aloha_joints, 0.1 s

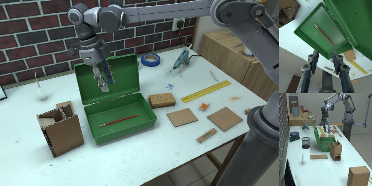R joints -4 53 102 0 106 3, 563 37 191, -28 -1 -96, 1 -100 1, 36. Camera 299 532 617, 22 -73 -65, -95 -31 3
[-0.063, 0.928, 1.778, 0.006, 1.858, 0.056, 0.34]

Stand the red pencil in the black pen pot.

[-0.094, 0.951, 1.834, -0.028, 1.864, -0.076, 0.34]
